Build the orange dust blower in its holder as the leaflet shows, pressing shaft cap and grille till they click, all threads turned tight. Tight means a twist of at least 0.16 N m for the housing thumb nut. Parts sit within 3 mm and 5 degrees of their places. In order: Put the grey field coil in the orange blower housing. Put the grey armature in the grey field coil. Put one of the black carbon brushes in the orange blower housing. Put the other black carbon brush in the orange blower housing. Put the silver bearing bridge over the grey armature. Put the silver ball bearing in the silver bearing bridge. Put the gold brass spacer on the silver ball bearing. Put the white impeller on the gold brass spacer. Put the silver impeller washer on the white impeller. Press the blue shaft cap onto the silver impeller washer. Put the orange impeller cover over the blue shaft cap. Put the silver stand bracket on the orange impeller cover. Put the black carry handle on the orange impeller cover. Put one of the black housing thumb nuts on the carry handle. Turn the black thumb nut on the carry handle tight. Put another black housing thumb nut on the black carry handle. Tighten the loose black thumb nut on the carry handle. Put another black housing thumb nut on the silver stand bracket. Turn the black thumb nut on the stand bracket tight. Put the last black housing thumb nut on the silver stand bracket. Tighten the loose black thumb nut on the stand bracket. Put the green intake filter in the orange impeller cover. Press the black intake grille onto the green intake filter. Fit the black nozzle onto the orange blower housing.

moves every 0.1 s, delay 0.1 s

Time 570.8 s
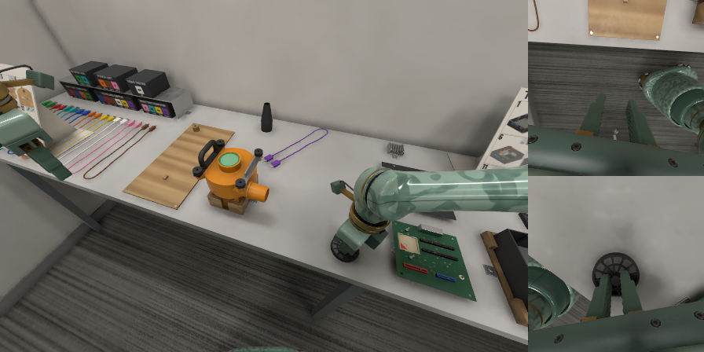C548 R547620301500600500577500564015e614545283 L399571316500600500587500450030e363534255 E500548

R500464500
R500456500
R500452500
R500451500
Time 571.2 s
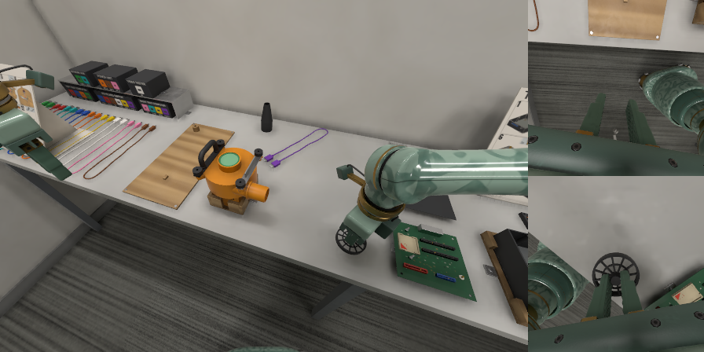C548 R547603301500600500576500564015e616535282 L399571316500600500587500450030e363534255 E500548

R499450500
R499449500
R500452500
R500455500
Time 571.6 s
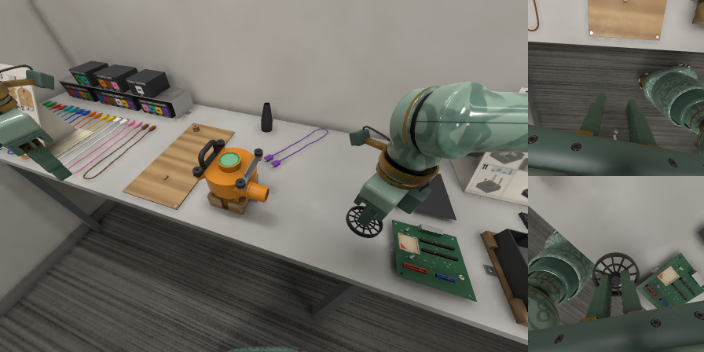C548 R547582301500600500576500565015e616522279 L399571316500600500587500450030e363534255 E500548

R500465500
R500476500
R500488500
hold
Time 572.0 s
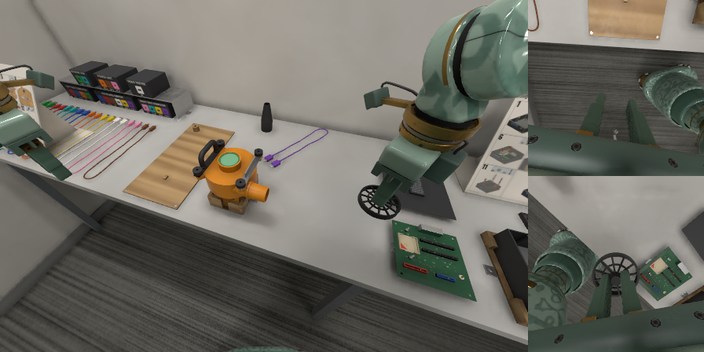C548 R547568301500600500576500565015e615515277 L399571316500600500587500450030e363534255 E500548

hold
hold
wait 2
B502502501
B505507503
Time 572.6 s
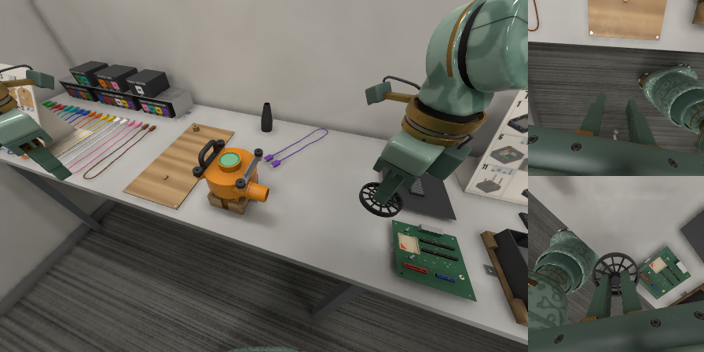C548 R547568301500600500576500565015e614515277 L399571316500600500587500450030e363534255 E500548

B508512505
B512517508
B515521510
B518525511
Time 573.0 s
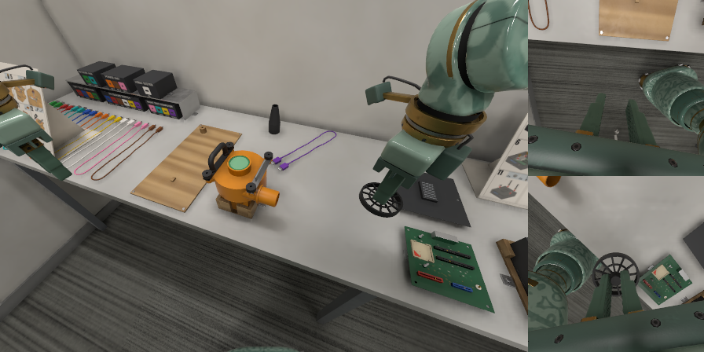C548 R547568301500600500576500565015e615515277 L399571316500600500587500450030e363534255 E500548

B520528513
B522532515
B524534516
B525535516
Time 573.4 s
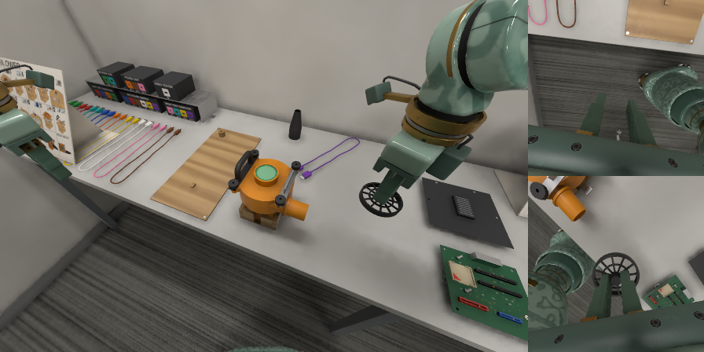C548 R547568301500600500576500565015e615515277 L399571316500600500587500450030e363534255 E500548

B526537516
B526537516
B526536517
B525535517
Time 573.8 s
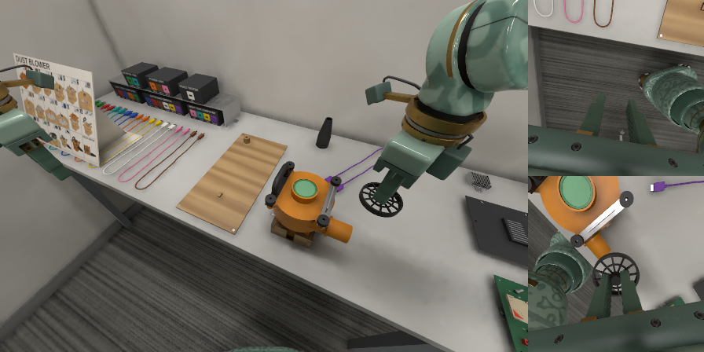C548 R547568301501600500576500565015e615515277 L399571316500600500587500450030e364534255 E500548

B524534515
B522532514
B520529513
B517525511
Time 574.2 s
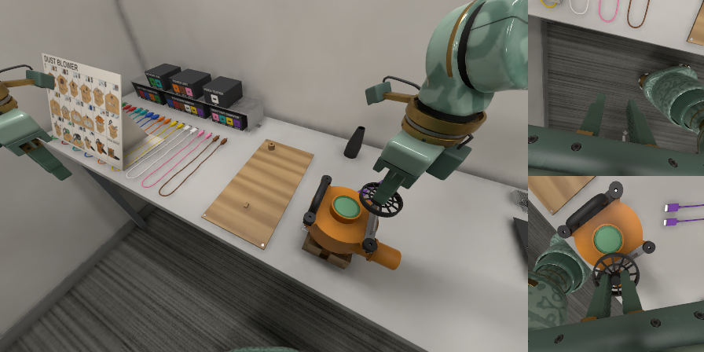C548 R547568301501600500576500565015e615515277 L399571316500600500587500450030e364534255 E500548

B515520509
B512516508
B508512506
B504507503
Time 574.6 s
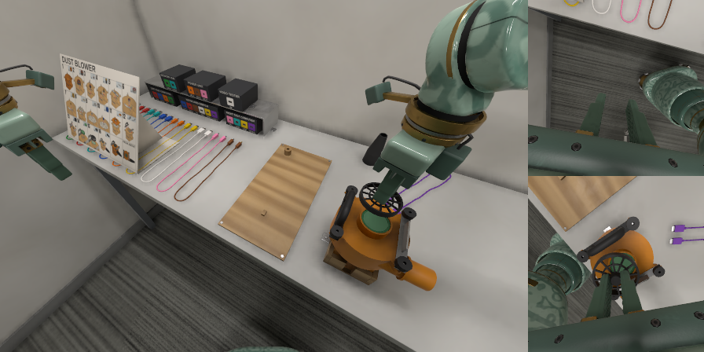C548 R547568301501600500576500565015e615515277 L399572316500600500587500450030e364534254 E500548

hold
hold
hold
hold
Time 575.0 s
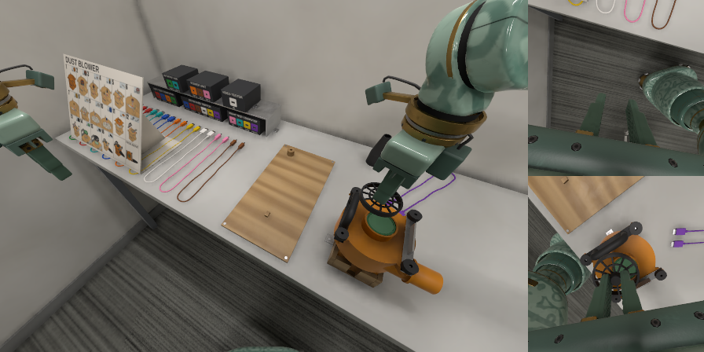C548 R547568301500600500576500565015e614515277 L399571316500600500587500450030e363534255 E500548

hold
hold
hold
R509506495
R516513491
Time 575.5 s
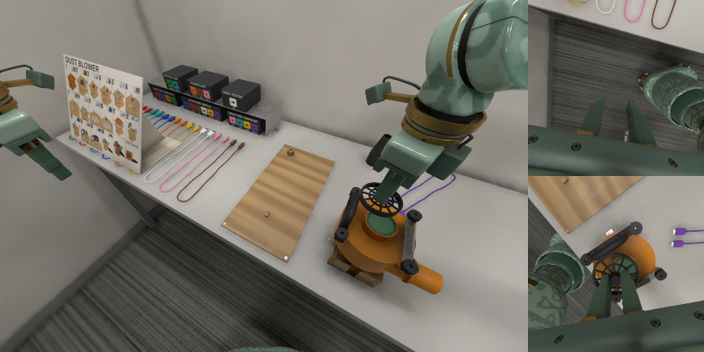C548 R547568301500600500576500565015e616516276 L399571316500600500587500450030e363534255 E500548

R515517492
R509518496
R504512498
hold
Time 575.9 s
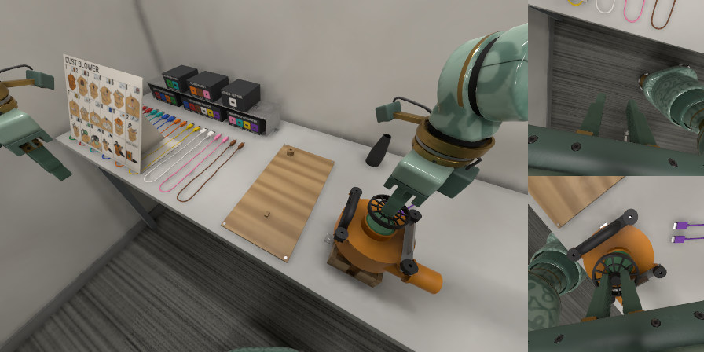C548 R553576298500600500576500565015e620522273 L399571316500600500587500450030e363534255 E500548

hold
hold
R502504501
R503508501
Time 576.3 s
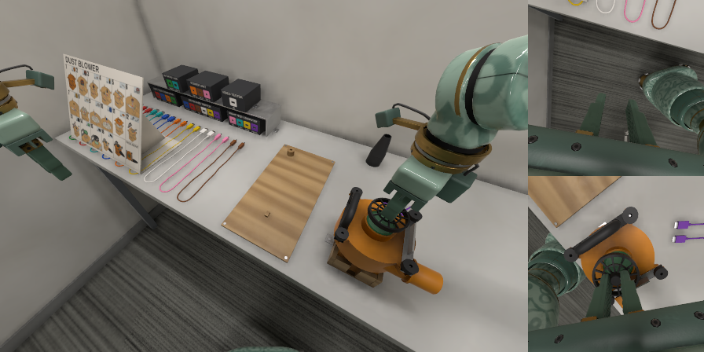C548 R553577298501600500576500565015e620522273 L399571316500600500587500450030e363534255 E500548

R502511500502500498500
R500511499504500496500
R499509499503500497500
R499508499
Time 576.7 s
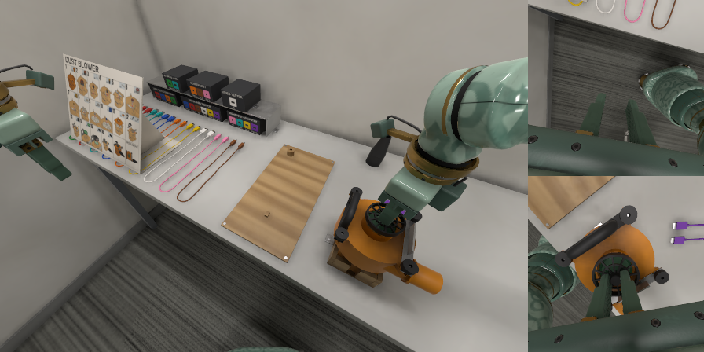C548 R553581298504600503576495564015e620523274 L399571316500600500587500450030e363534255 E500548

R500506499501500499500
R500504499
R500502500
R501501500
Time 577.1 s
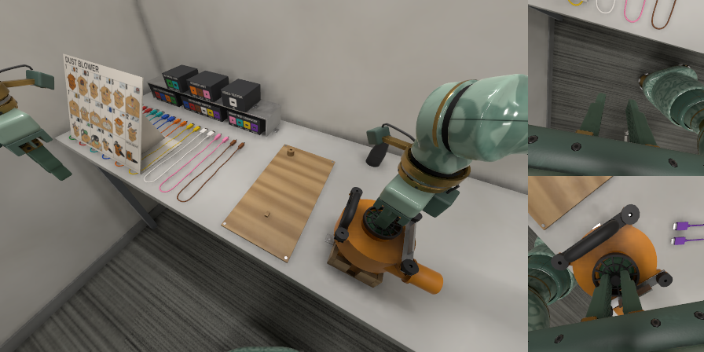C548 R553584298505600504576493564015e619524275 L399571316500600500587500450030e363534255 E500548

hold
R501500500
hold
R501500500499500500500
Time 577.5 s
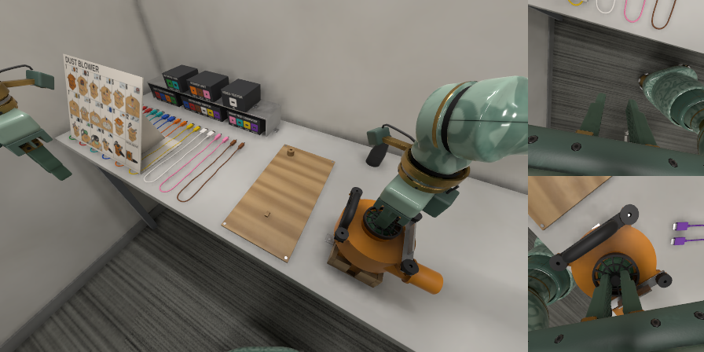C548 R554584299505600504576493564015e620525275 L399571316500600500587500450030e363534255 E500548

R501501500498500501500
R501501500498500502500
R500501500498500503500
R500500500498500503500
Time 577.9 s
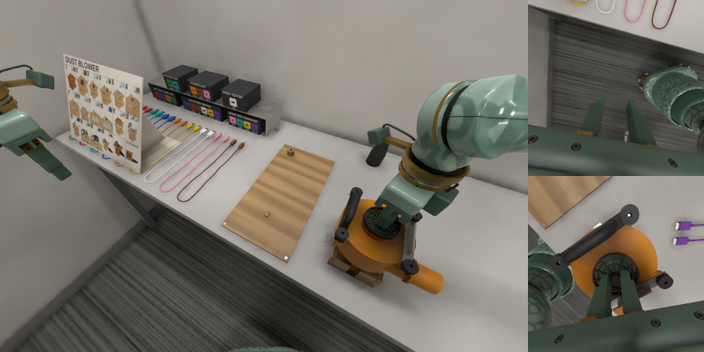C548 R554584299502600501576498565015e620526274 L399571316500600500587500450030e363534255 E500548

hold
hold
R500500499
hold
hold
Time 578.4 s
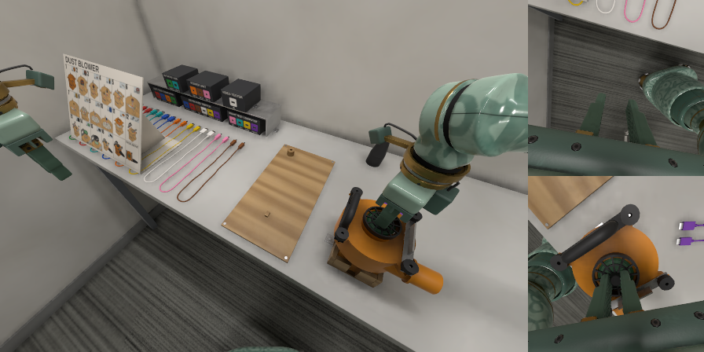C548 R554584299501600500576499564015e621526273 L399571316500600500587500450030e363534255 E500548

hold
R500503499
R500507499
R500508499
R500511499
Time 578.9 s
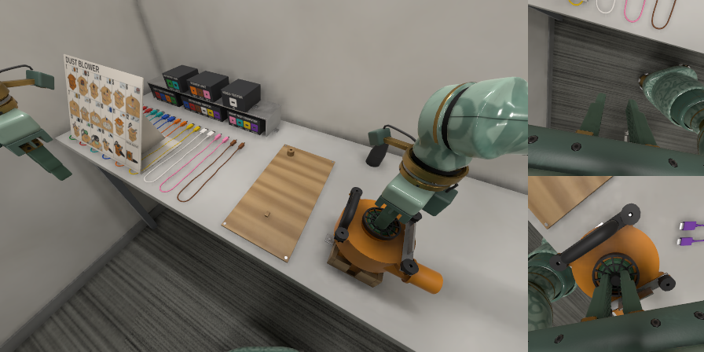C548 R554585299501600501576499564015e621527274 L399571316500600500587500450030e363534255 E500548

R500512499
hold
hold
hold
R500504499
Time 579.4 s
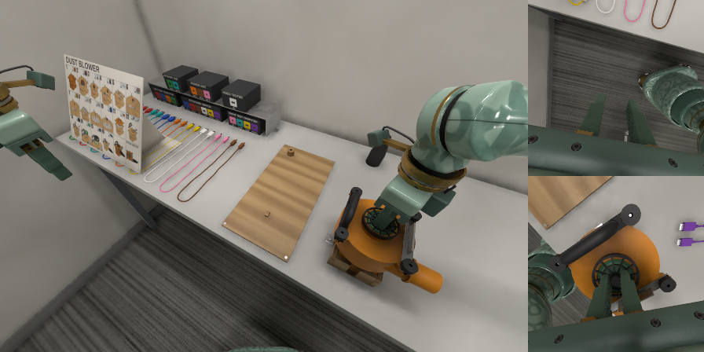C548 R554586299501600501576499565015e621527274 L399572316500600500587500450030e363534255 E500548

R500500500500500500511
R500499500
hold
hold
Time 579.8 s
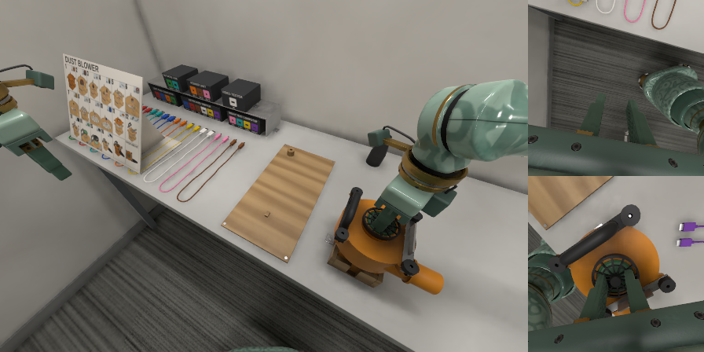C548 R554585299501600501576499565026e621527274 L399571316500600500587500450030e363534255 E500548

R500497499
R501488501
R503478505500501500503
R509478517501506500500
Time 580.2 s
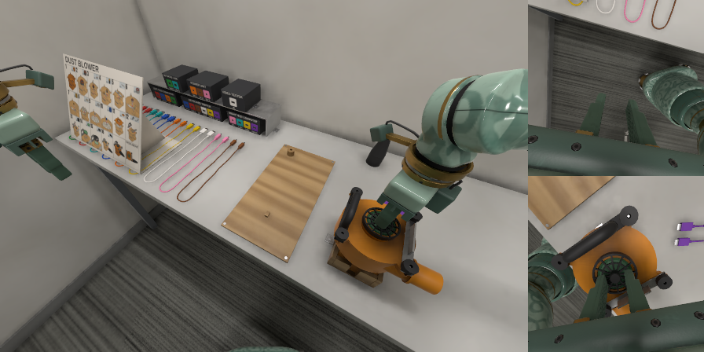C548 R554581300501600501577499564029e621524273 L399571316500600500587500450030e363534255 E500548

R515483530502511501505
R520493540503514501500
R523502545503516500505
R525505547503517500500
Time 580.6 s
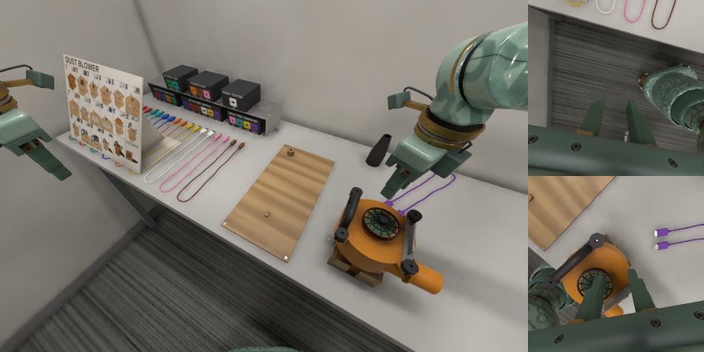C548 R562577316500600504588498548039e621524272 L399571316500600500587500450030e363534255 E500548

R524505547504516500505
R524505548504516500500
R524506547504516501504
R524505547504516500500
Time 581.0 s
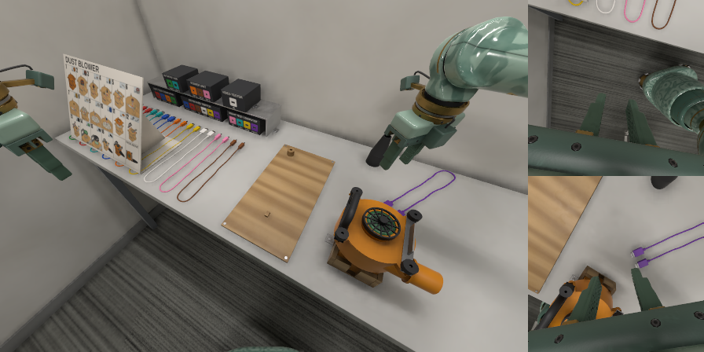C548 R572579336500600508597498525048e619527277 L399571316500600500587500450030e363534255 E500548

R524505547504516500505
R523505547504516500500
R524505548504517500505
R524505547504516500500
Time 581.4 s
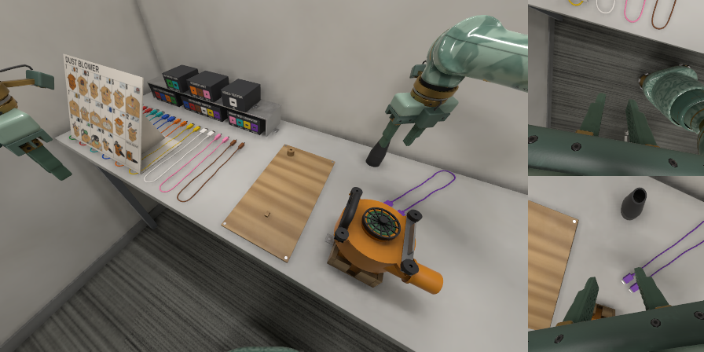C548 R582581357502599511600498501058e612529285 L399571316500600500587500450030e363534255 E500548

R525505547505516500504
R523506545505516500500
R520508541504515500500
R513513528503510500500
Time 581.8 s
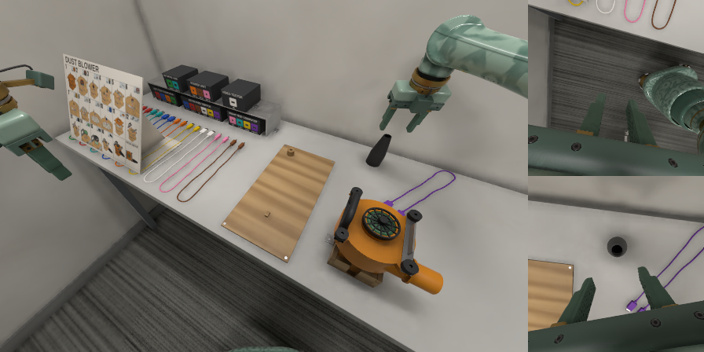C548 R592584376503599515598500478062e598532296 L399571316500600500587500450030e363534255 E500548

R507516514
R503510504
R501504501
R500500500
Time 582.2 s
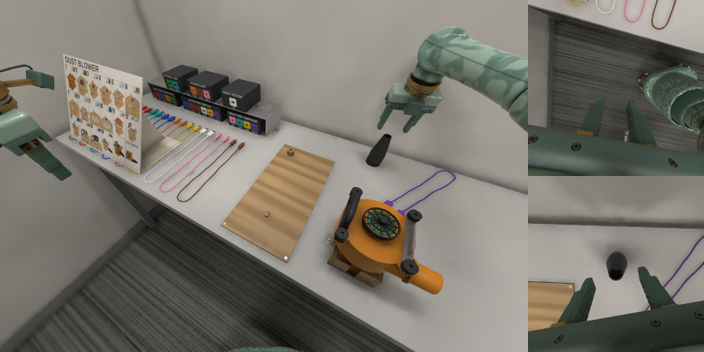C548 R594589380504599516597500475062e594535298 L399571316500600500587500450030e363534255 E500548

hold
R500501500
R500509500500501500500
R499518500
